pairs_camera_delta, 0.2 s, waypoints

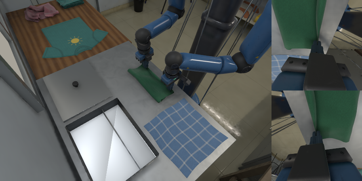R 60 -156 971, 11 50 86, -80 56 -22, 2. L 187 -19 876, 11 51 86, 80 -55 23, 2. Base. Camera 729, 2 -58 -81

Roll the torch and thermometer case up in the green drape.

R: position x=+8 y=+5 z=+17 rotation rx=+1.1 ry=+1.5 rz=-1.1 grip=-2 | L: position x=+8 y=+3 z=+15 rotation rx=+1.7 ry=+1.6 rz=-1.1 grip=-2 | base forward=+0 left=-1 turn_left=+0.0
